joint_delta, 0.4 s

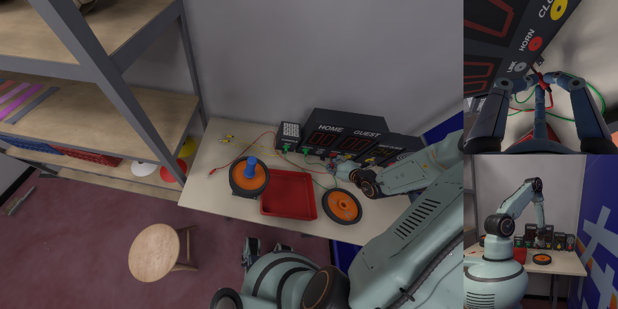R joints 32 38 125 129 40 15, 474 -187 841, 69 10 -72, -71 -11 -69, 11, tips 0 -12 145, 13 6 145, -13 6 146. Torso joints 272. Base. Camera 39 224 1506, 51 10 -86, 20 -98 0

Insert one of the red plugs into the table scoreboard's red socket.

R496534465571489499489t500502499i494498498m506498497 B500500500
